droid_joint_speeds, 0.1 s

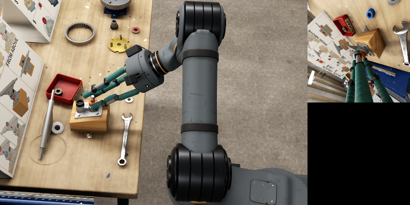R joints 9 79 55 99 47 73 -82, 465 -377 106, 81 13 -57, -56 -10 -82, 29. Torso joints 818. Camera 317 417 1076, -1 -63 -77, -100 -4 5

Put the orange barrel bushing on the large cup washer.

[-0.01, 0.00, 0.04, -0.01, 0.02, -0.02, -0.03, 0.80, 0.000]
